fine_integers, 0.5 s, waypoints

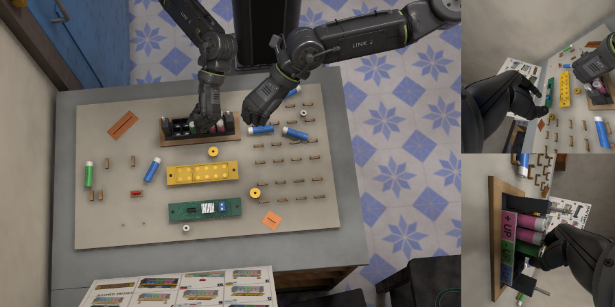R 435 -227 68, 31 -71 -63, 91 41 -2, 6, tips 12 27 105, 13 53 105, 6 38 53, -8 36 47, -18 35 43. L 482 -79 201, 19 -11 -97, -52 83 -20, 11, tips 13 -23 105, 13 -56 106, 5 -37 62, -8 -34 55, -18 -33 50. Base. Camera 960 -101 1364, -32 -3 -95, 7 100 -6
43457,-22737,6849,12557,19624,-6213,598,1220,2673,10513,1278,5297,10527,587,3766,5318,-830,3597,4720,-1810,3499,4273,48216,-7865,20146,-8366,28593,-2458,1096,1250,-2279,10475,1298,-5610,10575,539,-3659,6196,-795,-3413,5548,-1768,-3300,5016,0,0,0

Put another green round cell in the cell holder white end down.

43437,-22749,6889,12540,19692,-6293,1272,1202,2161,10520,1272,5691,10535,587,3766,5418,-830,3497,4820,-1810,3399,4373,48262,-7874,20135,-8329,28567,-2492,1203,1335,-2213,10477,1290,-5595,10570,535,-3653,6198,-796,-3416,5562,-1752,-3300,5020,6,40,6
